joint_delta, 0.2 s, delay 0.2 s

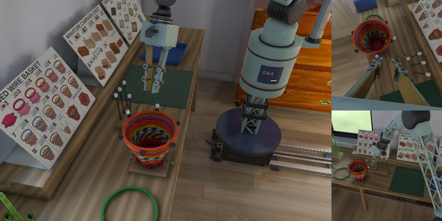R joints 45 35 102 31 26 -46, 698 -566 256, 40 -7 -91, -41 -91 -10, 27. Torso joints 162. Base. Camera 1506 -341 859, -74 -15 -66, -20 98 0

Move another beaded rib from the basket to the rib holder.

R519488565800477106500 B500500500
